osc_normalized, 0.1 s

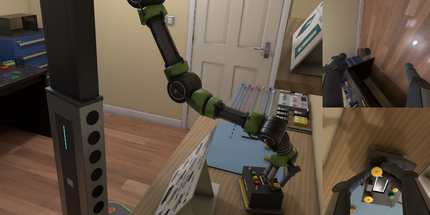R 180 -786 950, -1 0 -100, -84 54 1, 23, tips 0 -21 145, 12 19 146, -12 20 147. L 217 647 917, 54 41 -74, -62 -40 -67, 126, tips 0 75 145, 12 -74 147, -12 -74 147. Base. Camera -751 -1026 1620, 69 59 -41, 66 -75 3

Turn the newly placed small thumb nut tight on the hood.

[-0.003, 0.002, -0.001, 0.006, 0.001, 0.298, 0.59, 0.000, 0.000, 0.000, 0.000, 0.000, 0.000, 0.000, 0.000, 0.000, 0.000, 0.000, 0.000, 0.000, 0.000, 0.000, -1.00, 0.000, 0.000, 0.000, 0.000, 0.000, 0.000, 0.000, 0.000, 0.000, 0.000, 0.000, 0.000]
